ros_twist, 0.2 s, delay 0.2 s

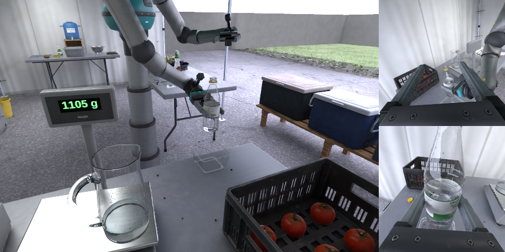R 416 -127 258, 71 -65 -26, -68 -73 -1, 60. L 392 93 507, 8 -99 -7, -99 -8 -8, 80. Camera 616 -907 580, -33 84 -43, 93 36 0

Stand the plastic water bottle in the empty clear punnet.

right_twist: {linear: {x: -0.001, y: 0.000, z: -0.003}, angular: {x: 0.00, y: 0.00, z: 0.00}}
right_gripper: {position: 0.055}
left_twist: {linear: {x: 0.000, y: 0.000, z: 0.000}, angular: {x: 0.00, y: 0.00, z: 0.00}}
left_gripper: {position: 0.080}
